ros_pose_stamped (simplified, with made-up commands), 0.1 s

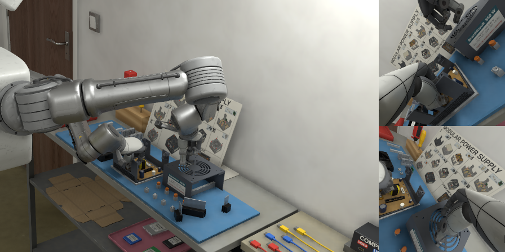R 643 -173 111, 0 0 -100, 87 49 0, 9, tips 17 33 123, 18 69 123, 7 47 80, -11 43 71. L 551 -10 45, 23 31 -92, -97 2 -24, 1, tips 17 -38 134, 17 -63 136, 7 -48 71, -11 -46 63. Base. Camera -435 -1270 922, 64 65 -41, 74 -67 9
right_pose: {position: {x: 0.6434, y: -0.1734, z: 0.1108}, orientation: {x: 0.505, y: 0.863, z: 0.001, w: 0.001}}
right_gripper: {position: 0.0087}
right_thumb: {thumb_x: 0.0167, thumb_y: 0.0327, thumb_z: 0.1226}
right_index: {index_x: 0.0180, index_y: 0.0687, index_z: 0.1235}
right_middle: {middle_x: 0.0067, middle_y: 0.0465, middle_z: 0.0804}
right_ring: {ring_x: -0.0110, ring_y: 0.0432, ring_z: 0.0710}
left_pose: {position: {x: 0.5508, y: -0.0095, z: 0.0448}, orientation: {x: -0.701, y: 0.686, z: 0.024, w: 0.195}}
left_gripper: {position: 0.0010}
left_thumb: {thumb_x: 0.0165, thumb_y: -0.0383, thumb_z: 0.1344}
left_index: {index_x: 0.0174, index_y: -0.0626, index_z: 0.1355}
left_middle: {middle_x: 0.0072, middle_y: -0.0483, middle_z: 0.0706}
left_ring: {ring_x: -0.0108, ring_y: -0.0459, ring_z: 0.0630}
base: {forward: 0.0000, left: 0.0000, turn_left: 0.000}

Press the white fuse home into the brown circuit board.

right_pose: {position: {x: 0.6433, y: -0.1734, z: 0.1109}, orientation: {x: 0.505, y: 0.863, z: 0.001, w: 0.001}}
right_gripper: {position: 0.0086}
right_thumb: {thumb_x: 0.0167, thumb_y: 0.0331, thumb_z: 0.1225}
right_index: {index_x: 0.0183, index_y: 0.0679, index_z: 0.1240}
right_middle: {middle_x: 0.0066, middle_y: 0.0466, middle_z: 0.0806}
right_ring: {ring_x: -0.0111, ring_y: 0.0432, ring_z: 0.0711}
left_pose: {position: {x: 0.5511, y: -0.0098, z: 0.0438}, orientation: {x: -0.701, y: 0.686, z: 0.025, w: 0.195}}
left_gripper: {position: 0.0047}
left_thumb: {thumb_x: 0.0157, thumb_y: -0.0355, thumb_z: 0.1347}
left_index: {index_x: 0.0164, index_y: -0.0648, index_z: 0.1356}
left_middle: {middle_x: 0.0071, middle_y: -0.0482, middle_z: 0.0700}
left_ring: {ring_x: -0.0108, ring_y: -0.0458, ring_z: 0.0630}
